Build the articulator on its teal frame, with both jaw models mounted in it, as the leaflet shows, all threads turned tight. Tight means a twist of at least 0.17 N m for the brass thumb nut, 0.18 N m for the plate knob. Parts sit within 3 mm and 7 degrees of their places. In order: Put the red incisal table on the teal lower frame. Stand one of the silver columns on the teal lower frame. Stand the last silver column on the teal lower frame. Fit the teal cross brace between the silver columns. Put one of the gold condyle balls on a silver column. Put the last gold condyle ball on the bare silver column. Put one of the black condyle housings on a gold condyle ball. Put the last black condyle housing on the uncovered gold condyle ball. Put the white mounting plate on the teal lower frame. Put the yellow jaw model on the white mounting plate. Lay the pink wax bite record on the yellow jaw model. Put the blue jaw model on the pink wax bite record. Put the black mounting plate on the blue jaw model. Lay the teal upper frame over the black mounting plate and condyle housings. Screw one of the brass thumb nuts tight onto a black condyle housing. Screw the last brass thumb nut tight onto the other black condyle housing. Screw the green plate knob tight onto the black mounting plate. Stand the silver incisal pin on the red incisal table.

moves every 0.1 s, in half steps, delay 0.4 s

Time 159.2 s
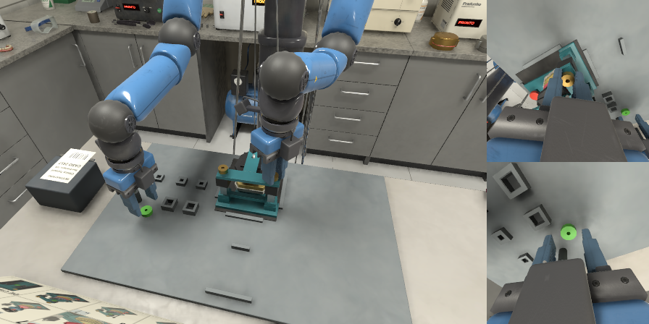C543 R444632348500600500453500412044e462566425 L518613351500600499415499448020e558573418

L502502501500618500500
L500502500500618500500
L500502500500618500500
L500502500501616498500
L502502501498616499500
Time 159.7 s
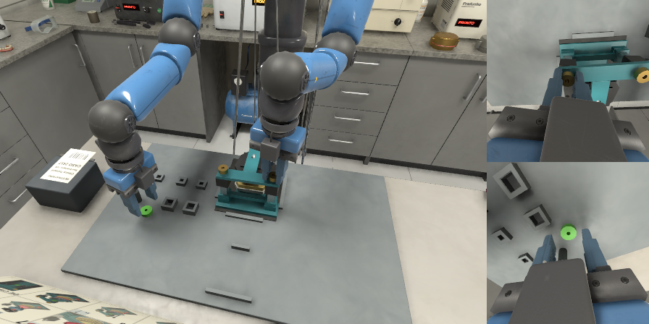C543 R444632348500600500453500412044e462566425 L518613351500600500416500554020e558573418

L500502500500618500500
L500502500500618500500
L500502500500618500500
L500502500500618500500
L500502500500618500500
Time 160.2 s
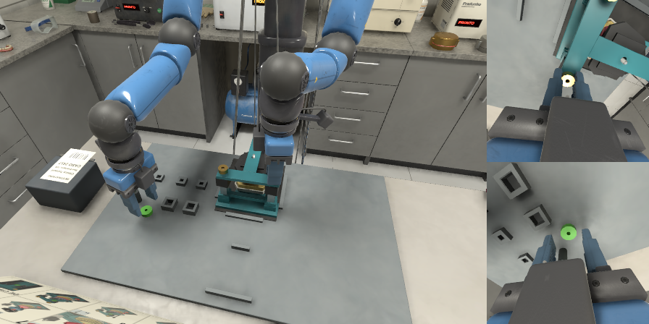C543 R444632348500600500453500412044e462566425 L518613351500600499512501599019e558573418

L500502500500616500500
L500502500500616500500
L500502500500610500510
L500502500500568500508
L500502500500524500500
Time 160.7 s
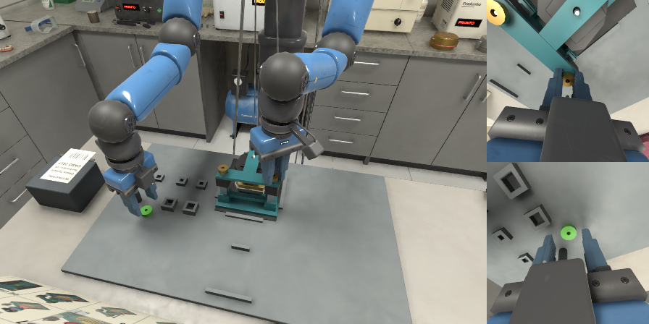C543 R444632348500600500453500412044e462566425 L518613351500600500595500532019e558572418

hold
L500498500500492500500
L501498503500450500500
L501498503500404500500
L499498502500386500500
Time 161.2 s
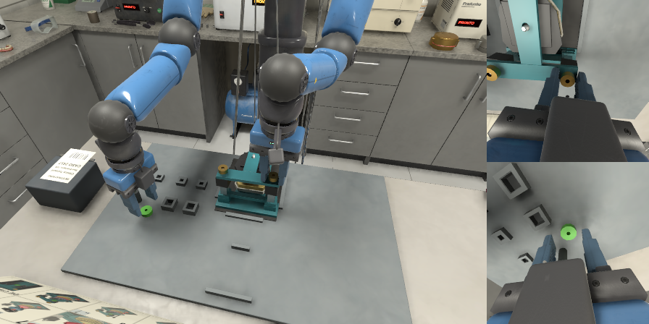C543 R444632348500600500453500412044e462566425 L518614351500600500595500469027e558572418

L500498500500384500500
L500498500500382500500
L500500500500382500500
L500500500500384500500
L500500500500382500500
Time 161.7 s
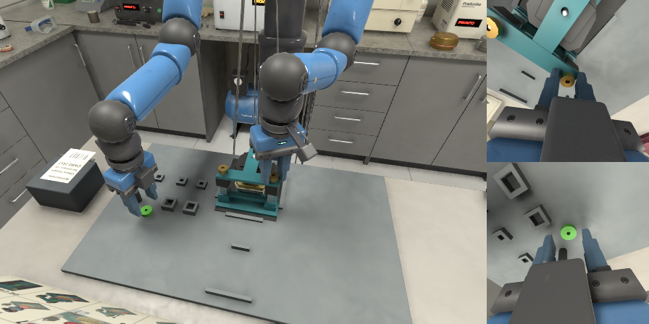C543 R444632348500600500453500412044e462566425 L518613351500600500592500538027e558573418

L500498500500382500500
L500498500500384500500
L500500500500384500500
L500500500500382500500
L502500501500382500500
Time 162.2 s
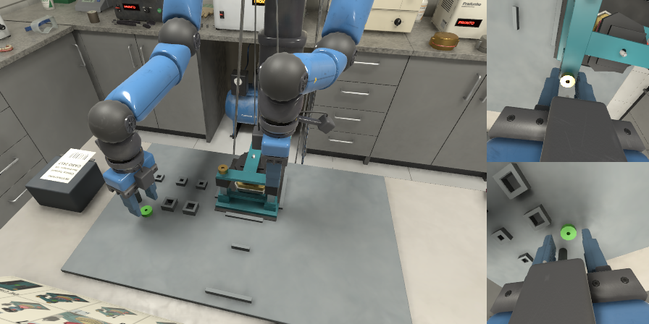C543 R444632348500600500453500412044e462566425 L518613351500600500505500600027e558572418

L501500503499382502500
L499500502499384502500
L500498500502384501500
L500498500502382501500
L500500500500382500500
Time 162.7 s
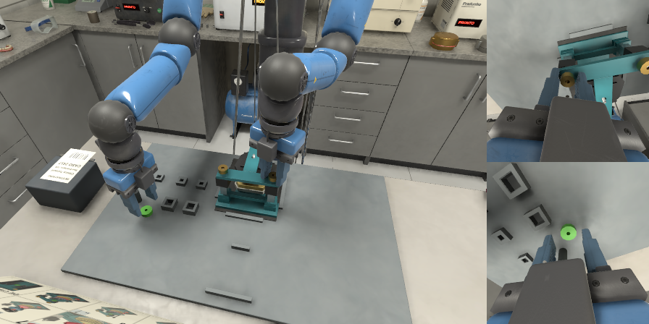C543 R444632348500600500453500412044e462566425 L518613351500600500412500548027e558572418

L500500500500384500500
L500500500500384500500
L500498500500382500500
L501498503500382500500
L502500501500382500500
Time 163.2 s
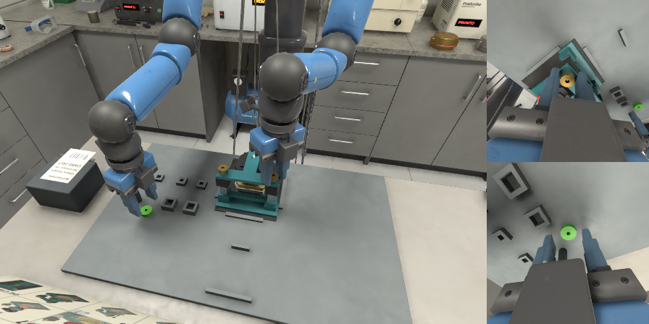C543 R444632348500600500453500412044e462566425 L518613351500600500419500442027e558572418

L500500500500382500500
L500498500500384500500
L500500500500392500484
L500500500500432500500
L500500500500476500500
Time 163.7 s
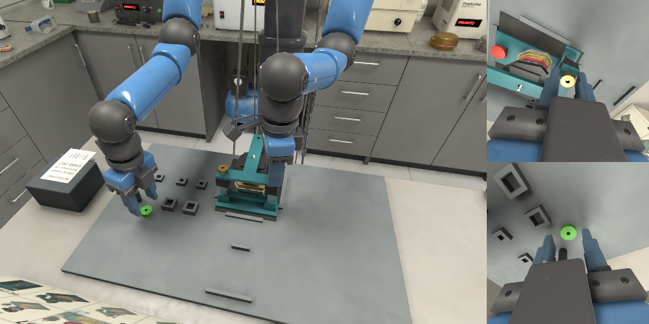C543 R444632348500600500453500412044e462566425 L518613351500600500517500401027e558572418

hold
hold
hold
hold
hold
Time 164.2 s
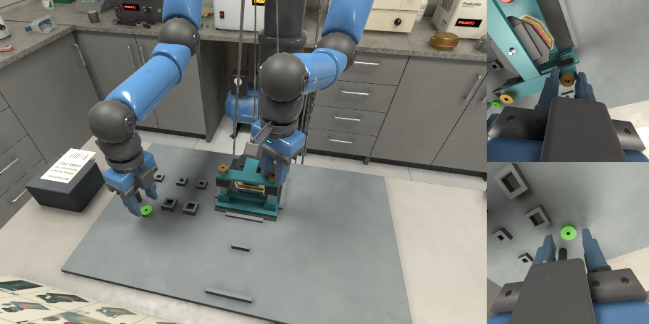C543 R444632348500600500453500412044e462566425 L518613351500600500572500431022e558572418

L499500502500550500500
L499502502500600500500
L499502502500616500500
L499502502500618500500
L501502503500618500500
L501502503500618500500
L502502501502616501500
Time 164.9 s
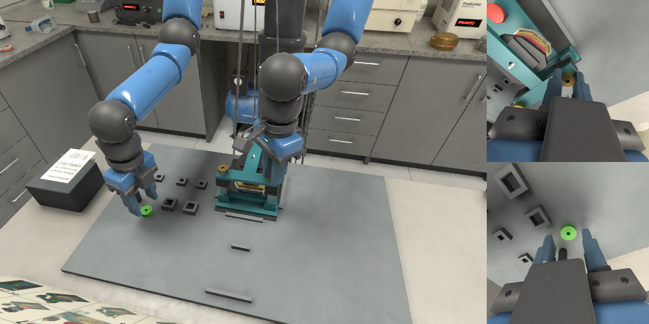C543 R444632348500600500453500412044e462566425 L518613351500600500542500409020e558572418

L502502501503616499500
L501502503501616498500
L501502503500618500500
L502502501500618500500
L502502501501618498500
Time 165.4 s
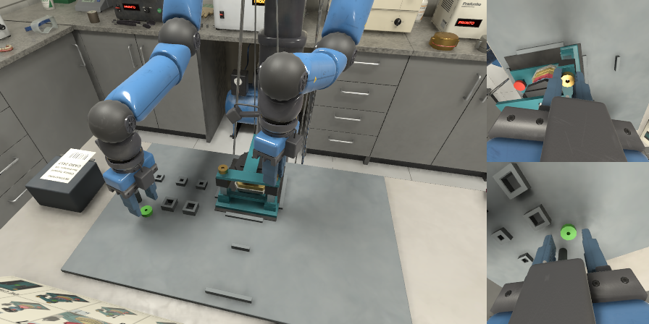C543 R444632348500600500453500412044e462566425 L518613351500600499437499423020e558573418

L502502501501618498500
L502502501500618500500
L502502501500616500500
L502502501501616498500
L500502500501618498500
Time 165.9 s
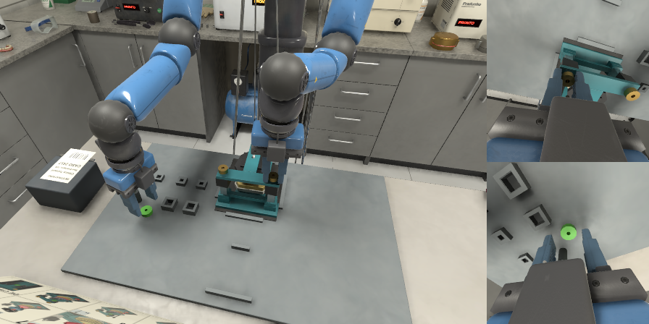C543 R444632348500600500453500412044e462566425 L518614351500600499403500523020e558573418

L500502500500618500500
L500502500500616500500
L500502500500618500500
L500502500500618500500
L500502500500618500500
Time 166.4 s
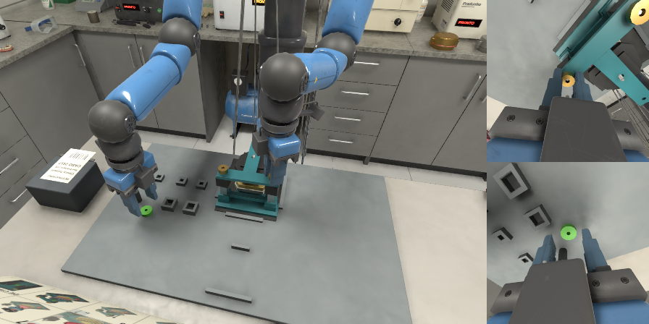C543 R444632348500600500453500412044e462566425 L518614351500600500479500598020e558573418

L500502500500618500500
L500502500500616500500
L500502500500616500500
L500502500500610500510
L500502500500568500507
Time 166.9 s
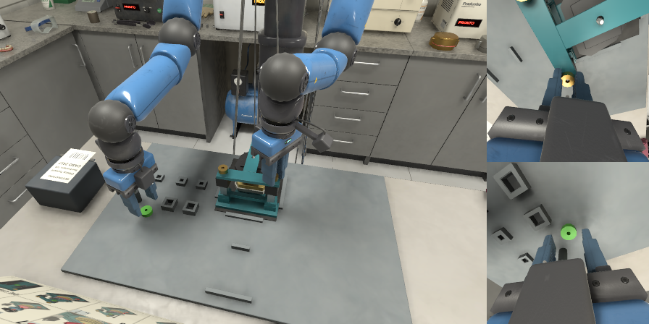C543 R444632348500600500453500412044e462566425 L518614351500600500579500561020e558573418

L500502500500524500500
hold
hold
hold
hold
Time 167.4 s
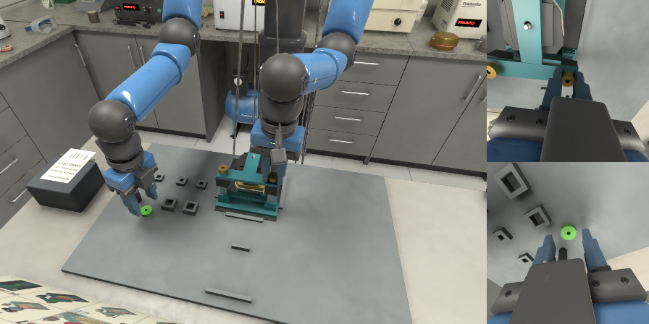C543 R444632348500600500453500412044e462566425 L518614351500600500596500471020e558573418

hold
L500498500500490500500
L501496503500450500500
L501496503500406500500
L501498503500386500500
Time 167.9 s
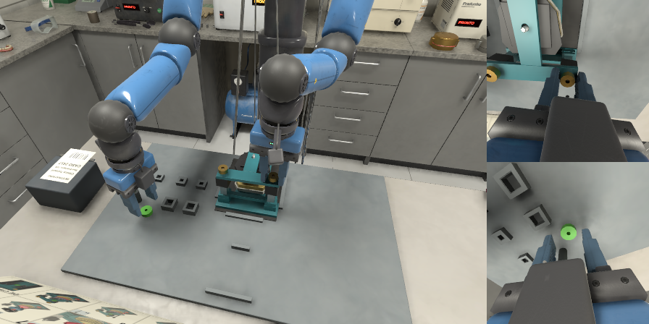C543 R444632348500600500453500412044e462566425 L518614351500600500595500469027e558573418

L500498500500382500500
L500500500500382500500
L500500500500382500500
L500500500500382500500
L500498500500382500500
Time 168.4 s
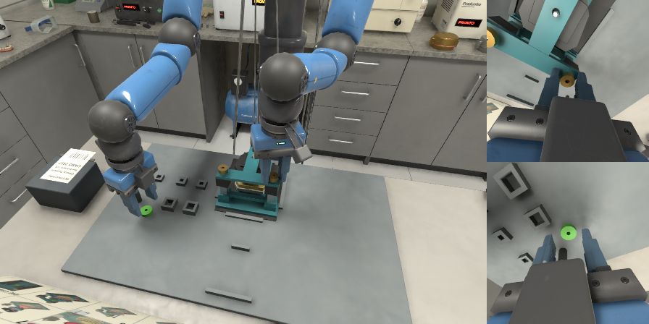C543 R444632348500600500453500412044e462566425 L518614351500600500596500528027e558573418

L500498500500384500500
L500500500500384500500
L500500500500382500500
L500500500499382502500
L500500500499382502500
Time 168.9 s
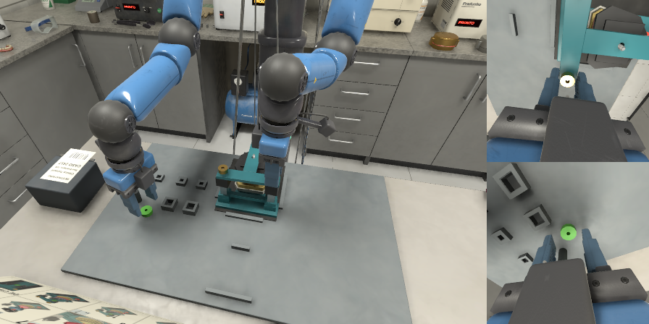C543 R444632348500600500453500412044e462566425 L518614351500600500516500599027e558573418

L502500501502382501500
L502498501502384501500
L499498502500384500500
L499500502500382500500
L500500500500382500500
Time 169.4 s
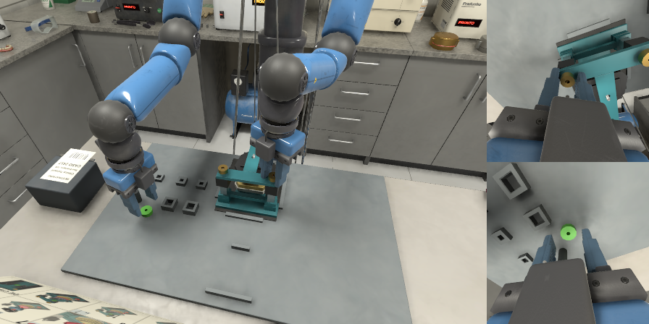C543 R444632348500600500453500412044e462566425 L518614351500600499418500558027e558573418

L500500500500382500500
L500498500500390500484
L500498500500432500500
hold
hold
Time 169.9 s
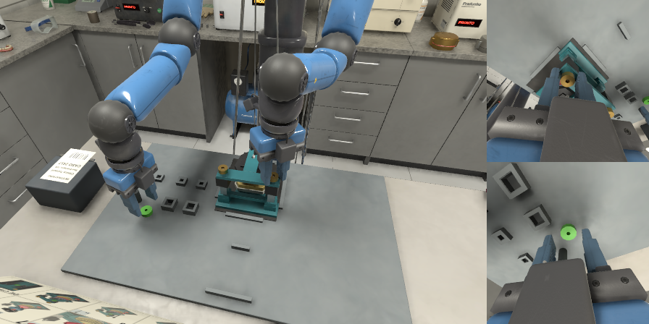C543 R444632348500600500453500412044e462566425 L518614351500600500412500452027e558573418

L500500500500500500500
hold
hold
hold
L500502500500546500500
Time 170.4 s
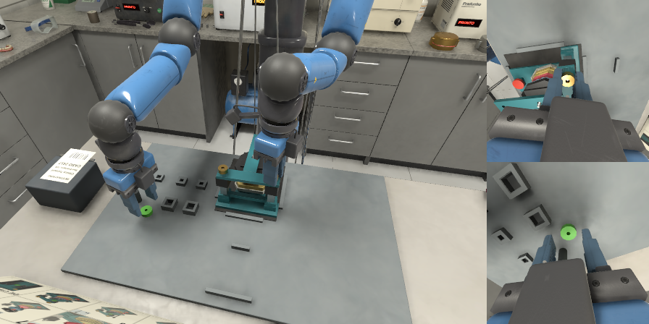C543 R444632348500600500453500412044e462566425 L518613351500600500449500414020e558572418

L500502500500592500500
L500502500500606500500
L500502500500606500500
L502502501500608500500
L502502501500608500500
L500502500500608500500
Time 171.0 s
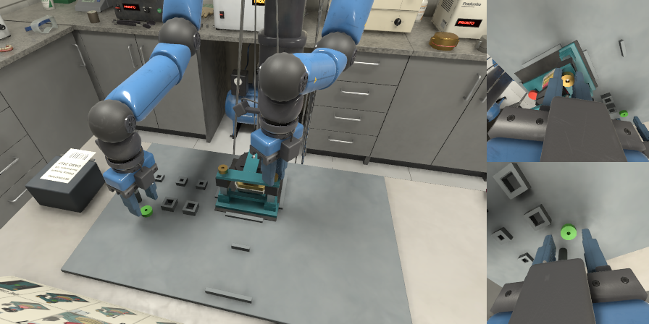C543 R444632348500600500453500412044e462566425 L518613351500600500417500444019e558572418

L500502500500608500500
L502502501500608500500
L502502501500608500500
L500502500500608500500
L500502500501608498500
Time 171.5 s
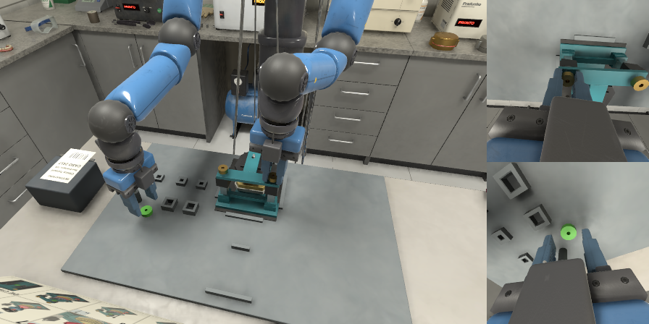C543 R444632348500600500453500412044e462566425 L518614351500600500410500543019e558572418

L502502501501610498500
L502502501500610500500
L500502500500610500500
L500500500500602500500
L500500500500562500500
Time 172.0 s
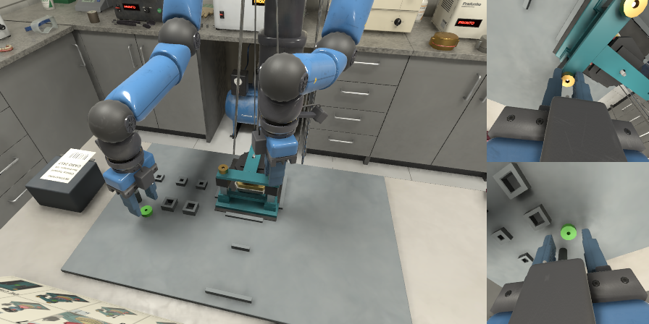C543 R444632348500600500453500412044e462566425 L518614351500600500489500599021e558572418

hold
L499500502500504500500
hold
R500502500 L499500502500502500510
R500512500 L499500502500502500507
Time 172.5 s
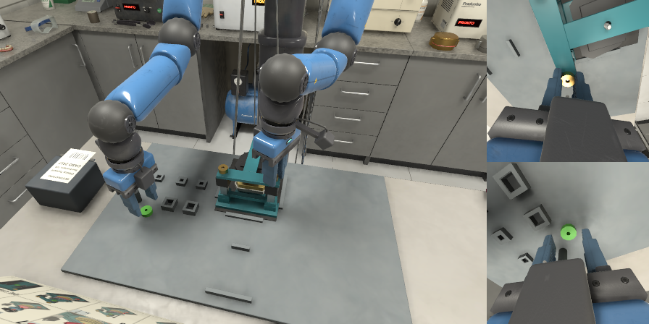C543 R444632348500600500453500412044e462566425 L518614351500600500563500577021e558572418

R500524500
R500526500498500499500
R500524500498500499474
R500518500
R500508500
R500502500
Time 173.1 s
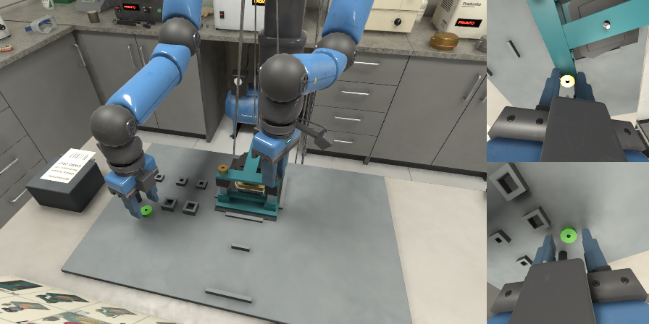C543 R444635348500600500453500412044e462566425 L518614351500600500564500577030e558573418

hold
hold
hold
hold
hold
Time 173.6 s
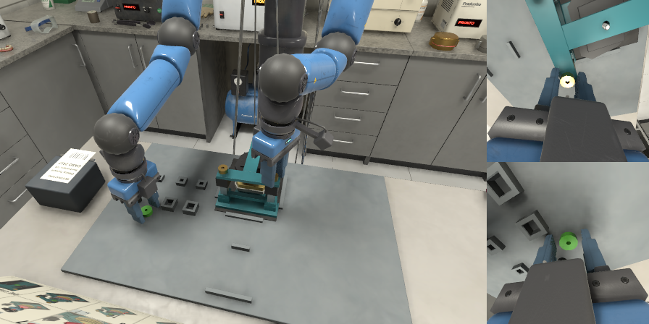C543 R444639348500600500453500412034e462566425 L518614351500600500564500577027e558573418

R505480498500488500500 L503484499
R516462495500476500500 L508472498500500500540
R546448487500456500500 L535476487500500500540
R576442478500438500500 L564492478500500500540
R594444474502434501500 L585506478500500500540
R600450475502434501500 L594518483500500500540
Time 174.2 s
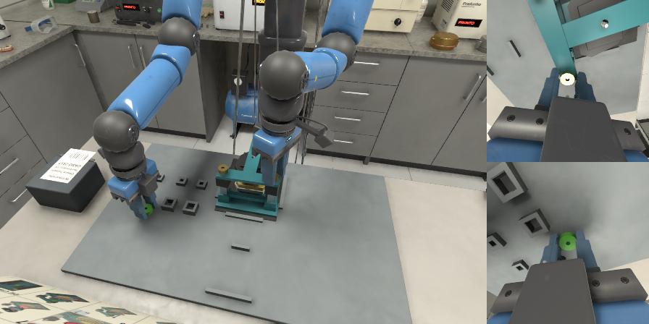C543 R445636347500600499459499409026e462566425 L518612351500600500564500577027e558572418

R602452481500434500500 L595524489500500500538
R603456491500434500500 L589528492
R602458501500430500500 L563522494
R600460514501428498500 L537512495
R595466532501424498500 L518506496
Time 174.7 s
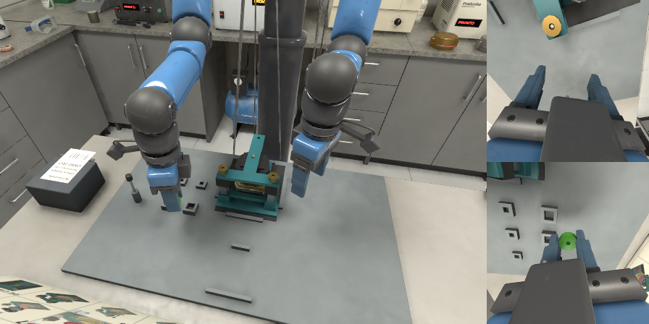C543 R468622341499600500516500401026e470564422 L538612346500600500564500577067e565574418

R587474550500422500500
R573482570500422500500
R559490587501424498500 L499498502
R541498596503428499500
R523504590503434499500
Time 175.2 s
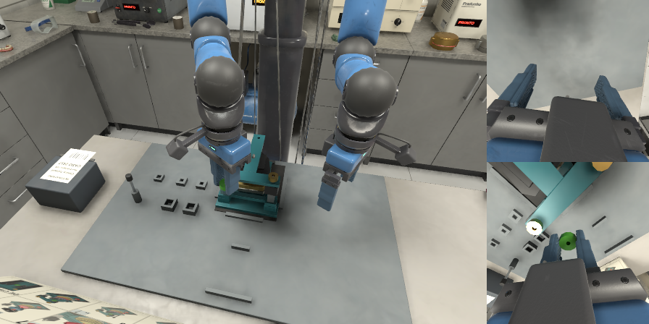C543 R495611345499600499576500435026e482565423 L551617344500600500564500577094e571576420

R510506565501450498500
R501504535500466500500
R500502512502484501500
R499502502502496501500
hold
